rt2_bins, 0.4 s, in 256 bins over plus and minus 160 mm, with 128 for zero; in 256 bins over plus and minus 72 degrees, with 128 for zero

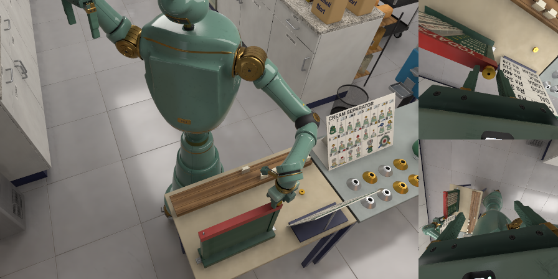R 284 -221 860, 15 -1 -99, -42 -91 -5, 110. L 372 450 299, 1 1 -100, -79 62 0, 38. Base. Camera 944 350 1364, -58 -17 -79, -28 96 0

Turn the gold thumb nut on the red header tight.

0 128 128 128 128 128 128 0 128 128 128 127 128 211 166 128 128 128
